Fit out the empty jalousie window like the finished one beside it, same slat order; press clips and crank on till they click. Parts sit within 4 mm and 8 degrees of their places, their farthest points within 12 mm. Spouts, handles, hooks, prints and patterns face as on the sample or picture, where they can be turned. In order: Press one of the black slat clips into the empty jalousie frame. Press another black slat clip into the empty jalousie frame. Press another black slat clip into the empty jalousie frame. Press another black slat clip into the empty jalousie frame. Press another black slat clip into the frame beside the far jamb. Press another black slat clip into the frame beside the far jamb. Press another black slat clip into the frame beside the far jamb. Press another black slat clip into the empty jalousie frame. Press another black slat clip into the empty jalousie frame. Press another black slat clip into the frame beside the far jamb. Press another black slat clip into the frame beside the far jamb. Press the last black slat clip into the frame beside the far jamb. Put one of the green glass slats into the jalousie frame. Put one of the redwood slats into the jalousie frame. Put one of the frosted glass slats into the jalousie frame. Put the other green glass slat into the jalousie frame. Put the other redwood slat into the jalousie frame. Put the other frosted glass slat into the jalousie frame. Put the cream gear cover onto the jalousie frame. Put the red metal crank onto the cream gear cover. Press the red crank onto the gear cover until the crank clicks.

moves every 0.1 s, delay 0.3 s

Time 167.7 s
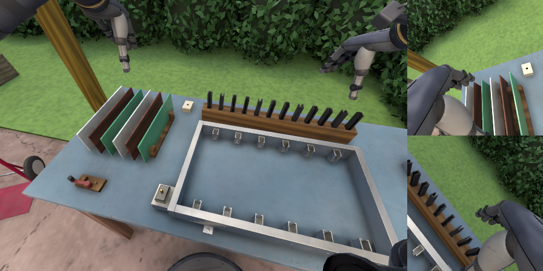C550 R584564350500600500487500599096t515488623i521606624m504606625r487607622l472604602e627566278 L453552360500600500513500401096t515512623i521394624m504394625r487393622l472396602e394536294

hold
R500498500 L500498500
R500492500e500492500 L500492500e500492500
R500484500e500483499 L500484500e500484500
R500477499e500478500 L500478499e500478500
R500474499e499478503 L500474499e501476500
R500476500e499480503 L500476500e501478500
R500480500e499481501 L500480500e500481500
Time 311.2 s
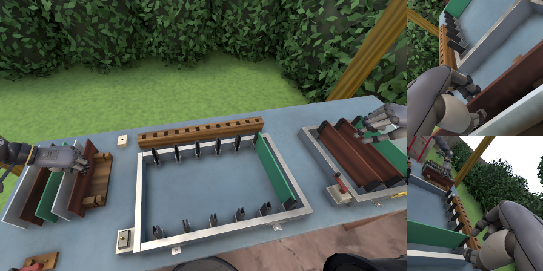C550 R611597331451587512416450521011t515529625i515565625m506543574r490541566l479539560e627589255 L388642330507598519402510483012t515467624i524440625m506440625r490460566l478461560e363570247

Lt500497500i499500500m500505500
Lt499500500i500501499m500501499
Lt500496499i499503499m500502499r500500499l501499499
Lt501491497i499506498m500504497r500500497l501499497
Lt501488496i499507498m499506497
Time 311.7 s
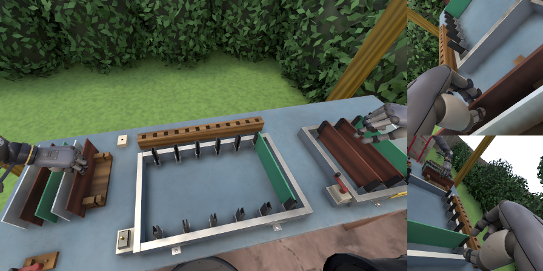C550 R611597331451587512416450521011t515529625i515565625m506543574r490541566l479539560e627589255 L388642330507598519402510483003t515464624i524446626m506446626r490460566l478461560e363570247

Lr500500497l501500497
Li499507498m499507497r500500497l501500498
Ll501500498
Lr500500497l500500498
L499499500m500506497l500500498
L499493500
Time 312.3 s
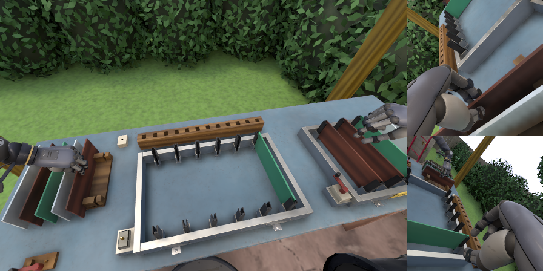C550 R611597331451587512416450521011t515529625i515565625m506543574r490541566l479539560e627589255 L388642330507598519402510483001t515462624i524446626m506446625r490460562l479461556e363570247

L499484500r500499497l500499498
L499475500
L502470499
L513470498r500499499l500499499
L526472497
L538479496
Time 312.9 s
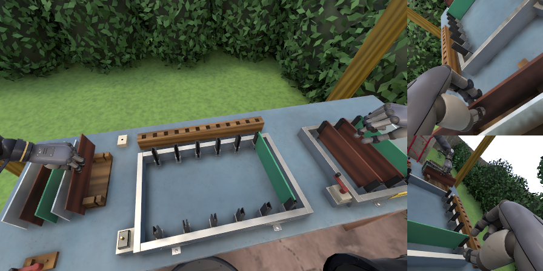C550 R611597331451587512416450521011t515529625i515565625m506543574r490541566l479539560e627589255 L387636330507598519402510482001t515463624i524447626m506447625r490459558l478460553e363568246

L546484495t501489496r500499499l500499499
L550488494
L550490494e500497504
L550490494e501497509
L550489494
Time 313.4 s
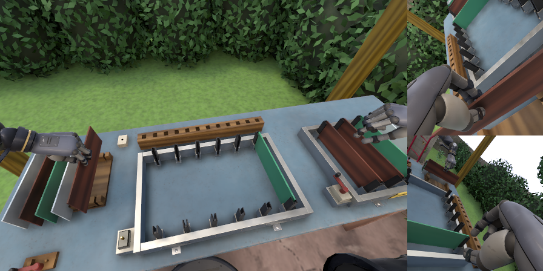C550 R611597331451587512416450521011t515529625i515565625m506543574r490541566l479539560e627589255 L401624329506598519402510483001t515463624i524447626m506447625r490459557l478459552e361564243

L550490493
L551490493
L550490494
L550490494500500500500
L550490494e512501531
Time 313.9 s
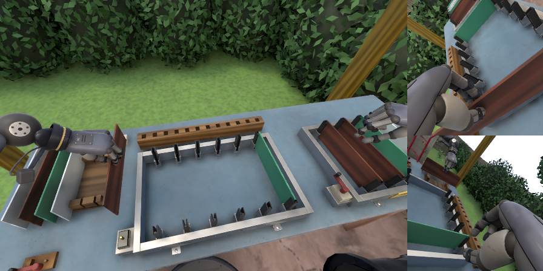C550 R611596331451587512416450521011t515529625i515565625m506543574r490541566l479539560e627588255 L431617325506598519402510483001t515463624i524447626m506447625r490458556l478458551e362563248

L550489494e514500533
L548490494e517502534
L545493494e519503533
L537500495
L528506496
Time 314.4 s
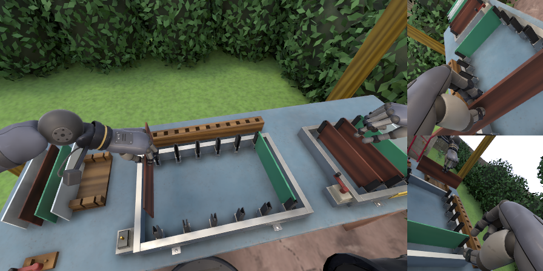C550 R611596331452587512416450521011t515529625i515565625m506543574r490541566l479539560e627588255 L459611321506598519402509483001t515463624i524447626m506447625r490458556l478458551e368565264

L516510497
L507510498500501500500
L501506500
hold
hold
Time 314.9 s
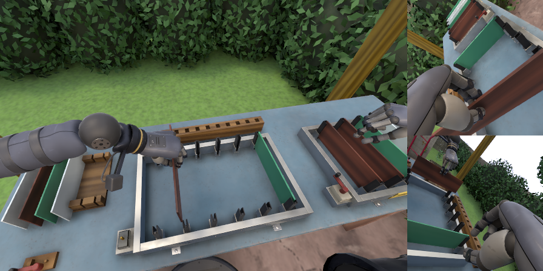C550 R611597330451587512416450521011t515529625i515565625m506543574r490541566l479539560e627589255 L477613319506598519402509483001t515463624i524447626m506447625r490458556l478458551e377568277

hold
L501502501499499500500
L502504502498498500500
L502504502498498501500
L501503502498499501500
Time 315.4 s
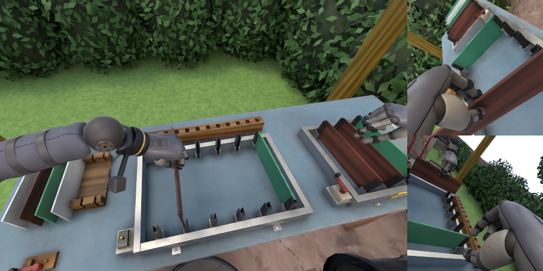C550 R611597331451587512416450521011t515529625i515565625m506543574r490541566l479539560e627589255 L478614319506598519402509483001t515463624i524447626m506447625r490458556l478458551e378569278

L500503501
L500504500
L500505499
L500505500
L500506500
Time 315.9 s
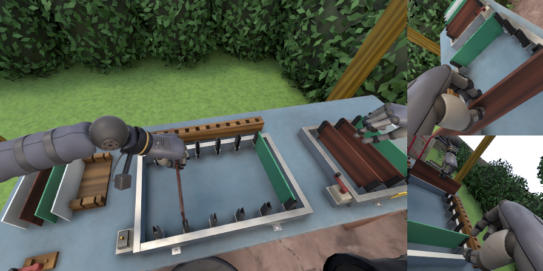C550 R611597331451587512416450521011t515529625i515565625m506543574r490541566l479539560e627589255 L479616320505599515402508481001t515463624i524447626m506447625r490458556l478458551e379570279

L500506500
L499506499t502489496i498507497m500505498r499499500
L499506499
hold
L500502499
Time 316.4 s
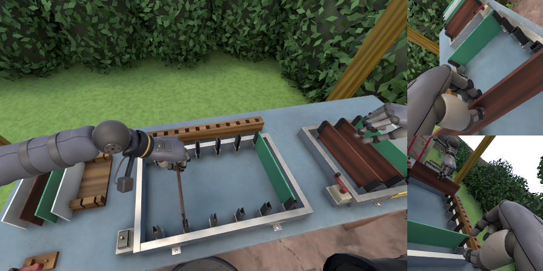C550 R611597331451587512416450521011t515529625i515565625m506543574r490541566l479539560e627589255 L479619320505599516402508481001t515463624i524447626m506447625r490458556l478458551e379572279

hold
hold
L500506499t503484495i498507497m499506497
L500513499t504474489i496513494m498511494r500500501l501501501
L500518499t506466483i495517492m498515491
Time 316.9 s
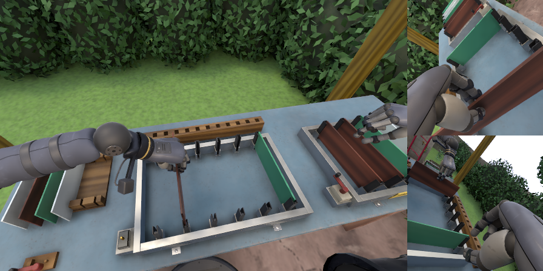C550 R611597331451587512416450521011t515529625i515565625m506543574r490541566l479539560e627589255 L478621320505599516402508481001t515463624i524448625m507447625r489457556l478458551e379572279

L500521499m499516491
L500525499r500500499l500500499
L500527498t505466482i493517491
L500528498
L500527499e503509499
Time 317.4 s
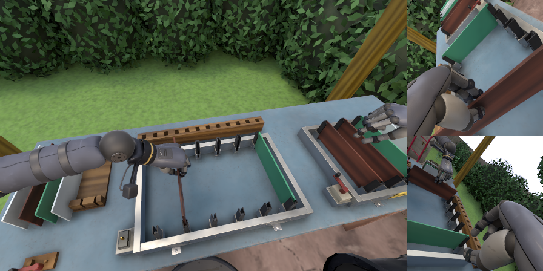C550 R611597331451587512416450521011t515529625i515565625m506543574r490541566l479539560e627589255 L479629320505599516402508481000t516462624i527448625m505448625r490457557l478459552e380576278

L499523500
L499518501
L499513501t506467483i498517492m500516491r500499500
hold
hold
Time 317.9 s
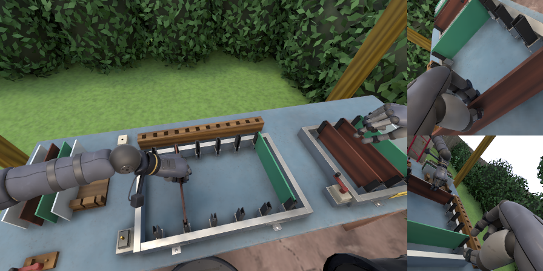C550 R611597331451587512416450521011t515529625i515565625m506543574r490541566l479539560e627589255 L479640320505599516402508481000t514462623i521448625m504448625r490458556l478459551e381581277

hold
L499507499t503474489i495512495m498512494
L499501499t501491497i498504498m499504498
L499501499t500501500i500499500m499500500
L499500499t499502500i500498500m499498500
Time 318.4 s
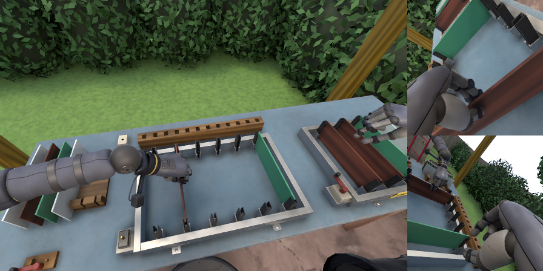C550 R611597331451587512416450521011t515529625i515565625m506543574r490541566l479539560e627589255 L479640321505598517402509481000t515462624i526448625m508448625r490457556l478459551e381581277

L499491499t499503500i500497500m500497500
L499481500t500504499i500496499m500496499
L494473501t500507500i500491499m500491499r500502503l501501504
L486470502t500504500i499492500m499492500r500501503l500501503
L471478502t500502501m499495501r500502506l501502506
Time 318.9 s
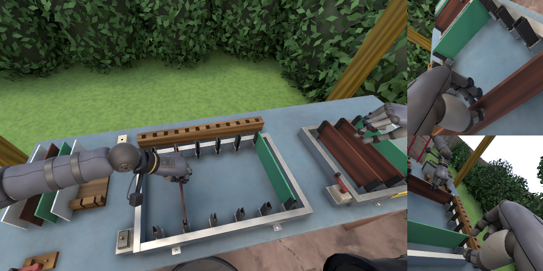C550 R611596331451587512416450521011t515529625i515565625m506543574r490541566l479539560e627589255 L479637320505599515402508481005t515465624i526445625m508445625r490457556l478459551e381580277

L455489503r500501503l500501503
L448497503r500500502
L447500504501500499500i499500500r500500502l500500502
L447502505
L448502504r500500502
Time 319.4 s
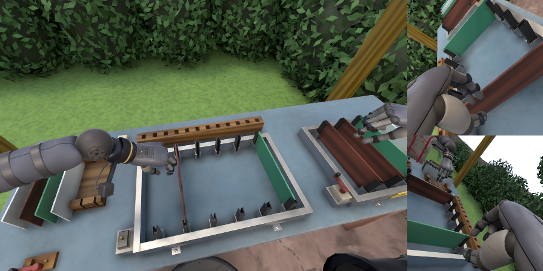C550 R611597331451587512416450521011t515529625i515565625m506543574r490541566l479539560e627589255 L463626321505599516402508481018t515470624i525437625m506437625r490459562l478461556e373572269

L448501504500501500500r500500502l501500502
L447502504e491490476
L447502504501500500500e493490479
L448501505r500501501
L448502504
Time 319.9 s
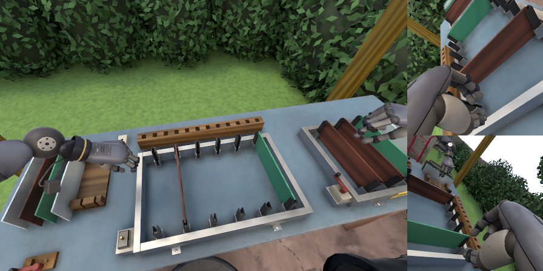C550 R611597331451587512416450521011t515529625i515565625m506543574r490541566l479539560e627589255 L437627323506598517402509481018t515470624i524436625m506437625r490459564l478461558e364567251

L447502504500501500500
L447502504501501500500
L448502504
L448503504
L450506504
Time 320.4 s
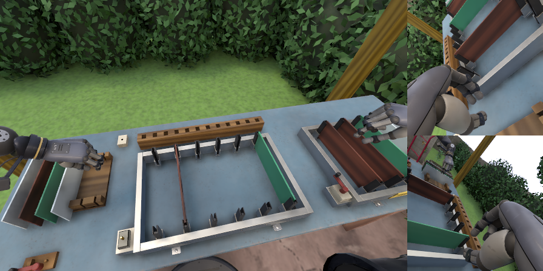C550 R611596331451587512416450521011t515529625i515565625m506543574r490541566l479539560e627589255 L404628326507598518402510482018t515470624i524436625m506437625r490460566l479461560e361564242

L461513503e502503509
L474521502
L487522502
L496520500
L500517500
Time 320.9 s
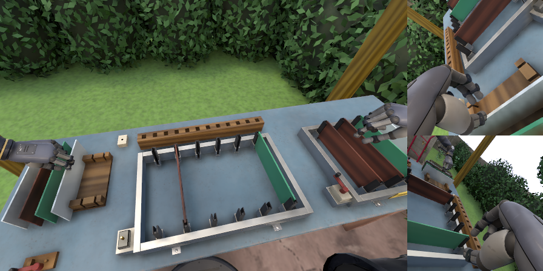C550 R611596331452587512416450521011t515529625i515565625m506543574r490541566l479539560e627589255 L380631328507598519402511482018t515470624i524437625m506437625r490460566l479461560e362565243

L500514500
L501509500
L500503500501500500500
hold
hold
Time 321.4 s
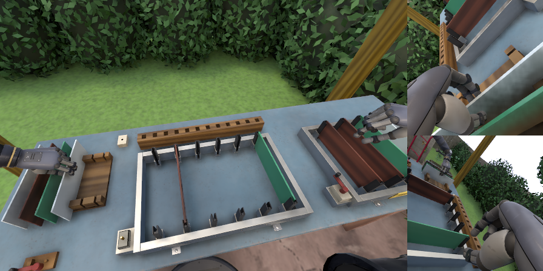C550 R611597331451587512416450521011t515529625i515565625m506543574r490541566l479539560e627589255 L377642328507598518402510482018t515470624i524437625m506437625r490460566l479461560e363569247

Lt500496500i500503500m500504500
Lt500495500m500505500
Lt500495500i500504500m500505500
Lt500495500i500504500m500505500
Lt500495500i500504500m500505500
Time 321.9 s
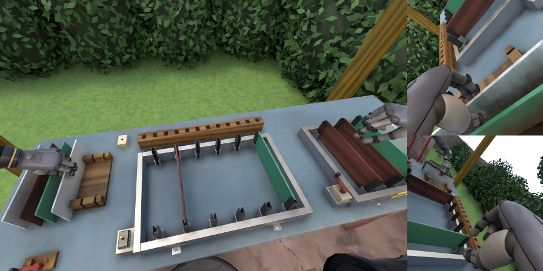C550 R611597331451587512416450521011t515529625i515565625m506543574r490541566l479539560e627589255 L377642328507598519402510482015t515468624i524438625m506439625r490460566l479461560e363569247

Lt500495500i500504500m500506500
Lt500497500i500504501m500501500
Lt500500499i500504500
Li500506500
Lt500493498i499502499m500505498
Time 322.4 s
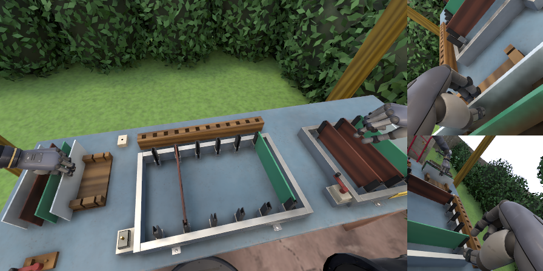C550 R611597331451587512416450521011t515529625i515565625m506543574r490541566l479539560e627589255 L377642328507598519402510482003t515462625i524444625m507445626r490460566l479461560e363569247

Lt501485496i499505498m499508497r500500498l500500498
Lt502479493i498507496m499510496r500500497
Li498508496l501500497
Lm499510495r500500497
Lr500500497l501499497
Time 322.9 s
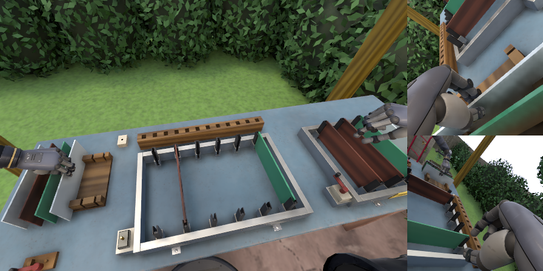C550 R611597331451587512416450521011t515529625i515565625m506543574r490541566l479539560e627589255 L377642328507598519402510482001t515461625i524445626m506446626r490460565l479461559e363569247

hold
Lr500500497l500500498
L500497500l500500498
L500495500r500499497l500500498
L500492500
L500491500l500499498
L500493500
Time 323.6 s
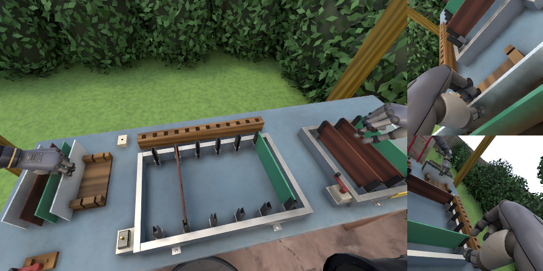C550 R611597331451587512416450521011t515529625i515565625m506543574r490541566l479539560e627589255 L377642328507598519402510482000t515461624i523445625m506446626r490460559l479460554e363569246

Lr500499499
hold
hold
L501492499t502479492i498509496m499511494r499499499l500499500
L501483499i498510496
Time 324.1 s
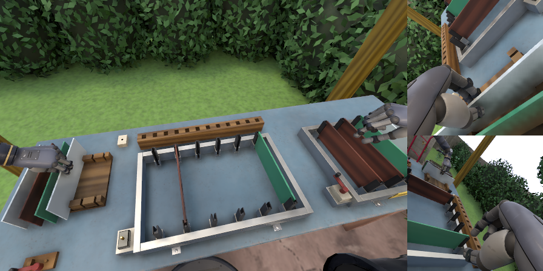C550 R611597331451587512416450521011t515529625i515565625m506543574r490541566l479539560e627589255 L377639328507598519402510482000t515461624i523445625m506446626r490459557l478459551e363568246

L501475500
L505469500m500512493
L516467501
L529469501
L541475501
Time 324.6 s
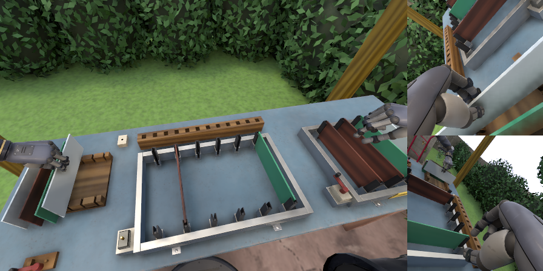C550 R611597331452587512416450521011t515529625i515565625m506543574r490541566l479539560e627589255 L378631328507598519402510482000t515460625i524445625m505446626r490458556l478458551e362566244

L548483501500500501500e499493499
L551491501e500495504
L552494501
L552496501
L552496501
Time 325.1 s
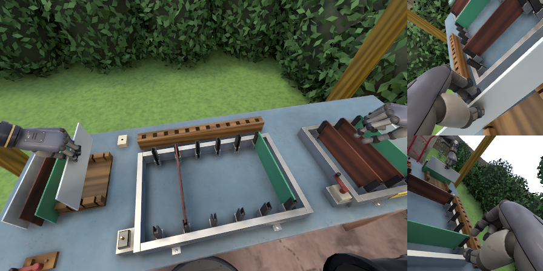C550 R611597331452587512416450521011t515529625i515565625m506543574r490541566l479539560e627589255 L397618329506598519402509482000t515461625i524445625m505446625r490458556l478458551e361561241

L552496501
L552496501500500500500
L552496501501500501500e508501526
L552496501
L552496501
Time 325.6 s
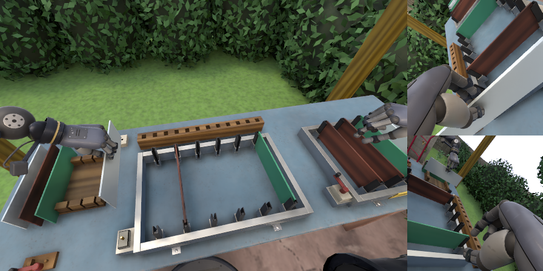C550 R611596331452587512416450521011t515529625i515565625m506543574r490541566l479539560e627589255 L426616329505598519402509482000t515461625i524445625m505446625r490458556l478458551e362563248

L552497500
L551496501500500500500
L552495501e521500537
L552496501
L552496501500500501500
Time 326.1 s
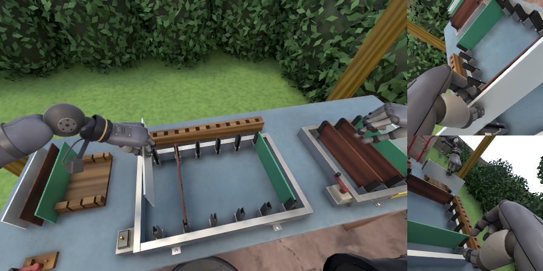C550 R611596331452587512416450521011t515529625i515565625m506543574r490541566l479539560e627589255 L453614330504598520402508483000t515461625i524445625m505446625r490458556l478458551e369565265

L552496501
L551496501
L551496501501500500500
L552496500
L552496500e543499528
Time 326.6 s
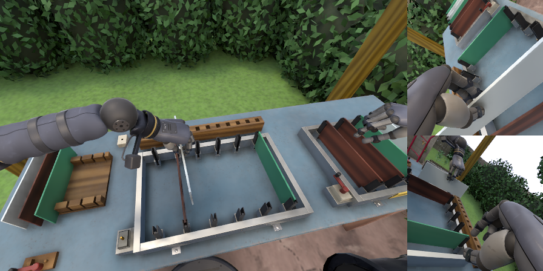C550 R611596331452587512416450521011t515529625i515565625m506543574r490541566l479539560e627589255 L485612330503598519402507483000t515461625i524445625m505446625r490458556l478458551e384566286

L551496501
L551496501
L551496501501500500500
L550497501501500501500
L547499500
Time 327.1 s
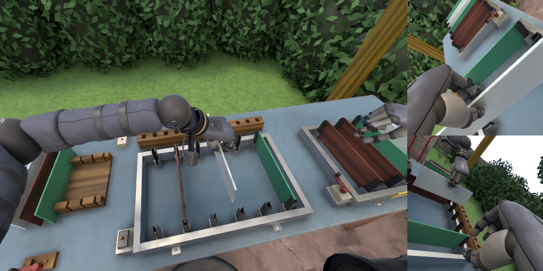C550 R611596331452587512416450521011t515529625i515565625m506543574r490541566l479539560e627588255 L513610331503598520402506483000t515461625i524445625m505446625r490458556l478458551e407567302

L538504500e537500506
L528509500e528501503
L515511500
L505510500
L500506500
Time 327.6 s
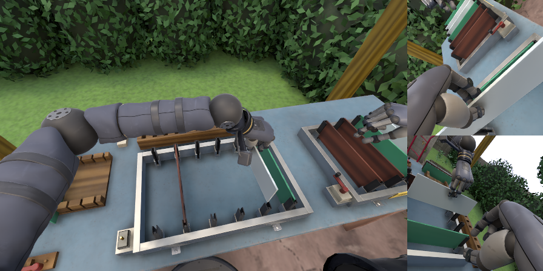C550 R611597331451587512416450521011t515529625i515565625m506543574r490541566l479539560e626589255 L538611332501598520402505483000t515461625i524445625m505446625r490458556l478458551e432567309

hold
hold
L500499500
Lt501479491i498511495m501511494
L500500500499502501500
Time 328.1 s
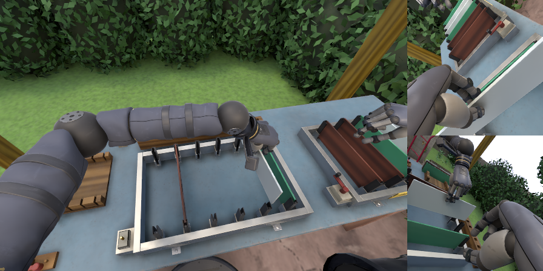C550 R611596331451587512416450521011t515529625i515565625m506543574r490541566l479539560e627589255 L541615332502598521402505483000t515461625i524445625m505446625r490458556l478458551e437569309

L500500501498503501500
L500500501498503501500i497510496m498510495
L500500501499502501500
L500500500499501501500
hold
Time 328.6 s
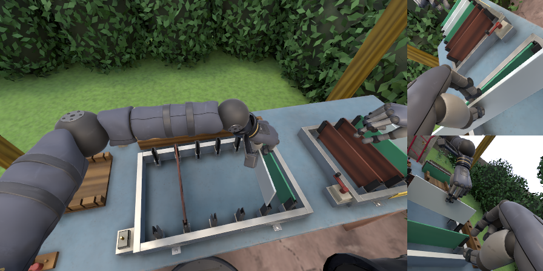C550 R611596331451587512416450521011t515529625i515565625m506543574r490541566l479539560e627589255 L541615332501598519401504486000t515461625i524447625m509446625r490458556l478458551e438569310

hold
L500499500501498500500
L500499500502496500500
L499500499502495501500
L499500499501496501500
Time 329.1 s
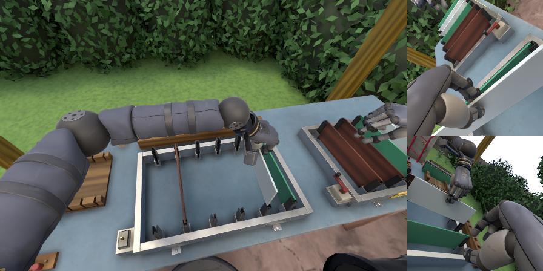C550 R611596331451587512416450521011t515529625i515565625m506543574r490541566l479539560e627589255 L541615332500598518401503486000t515461624i523446625m508446626r490458556l478458551e438568310

hold
L500499500500499500500
hold
hold
L500501500
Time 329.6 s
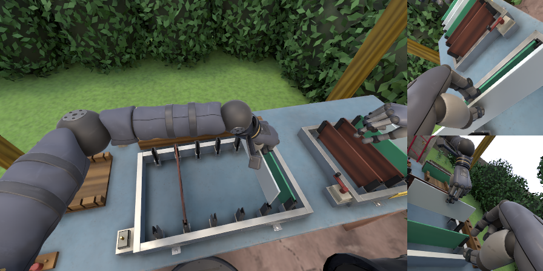C550 R611596331451587512416450521011t515529625i515565625m506543574r490541566l479539560e627589255 L541615332498598520402502480000t515461624i523446625m508446626r490458556l478458551e439568310

L500503500501500500500
L500504500t502479491i498510496m498511494
L499504500
L499505499
L500505499
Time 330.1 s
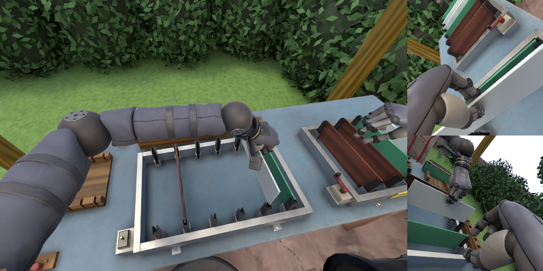C550 R611596331451587512416450521011t515529625i515565625m506543574r490541566l479539560e627589255 L541616332498598520402502480000t515461624i523446625m508446626r490458556l478458551e439569310

L500506500
L499508500
L499510499
L499512500
hold
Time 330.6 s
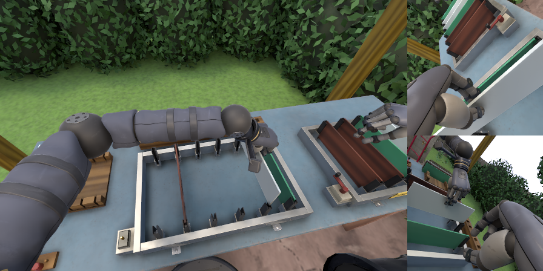C550 R611596331452587512416450521011t515529625i515565625m506543574r490541566l479539560e627589255 L542618333499598521402503480000t514460624i523446625m507446625r490458556l478458551e439570310

hold
L498507500
L498503500
L498498500
L499494500
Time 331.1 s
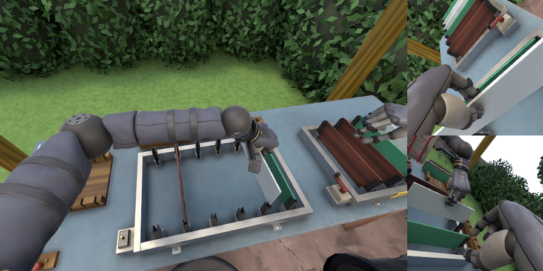C550 R611596331452587512416450521011t515529625i515565625m506543574r490541566l479539560e627589255 L542618333499598521402503480000t514460624i523446625m507446625r490458556l478458551e439570310

L500491500
L500491499
L499494499
hold
hold
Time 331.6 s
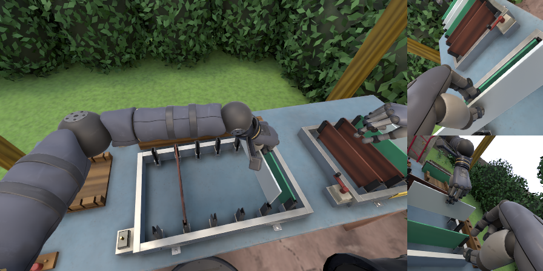C550 R611596331451587512416450521011t515529625i515565625m506543574r490541566l479539560e627589255 L541616332498598520402502480000t515461624i523446625m507446625r490458556l478458551e439569309

hold
L500501500500501499500
L500503500500502498500
L499503500499502498500
L499503500
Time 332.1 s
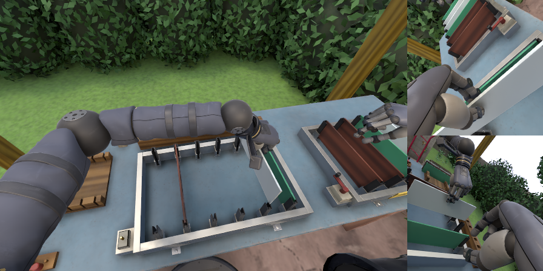C550 R611596331451587512416450521011t515529625i515565625m506543574r490541566l479539560e627589255 L541615332498598520402502480000t515461624i523446625m507446625r490458556l478458551e439568310

L500503500
L500504499
L500504499
L499505500
L499506500
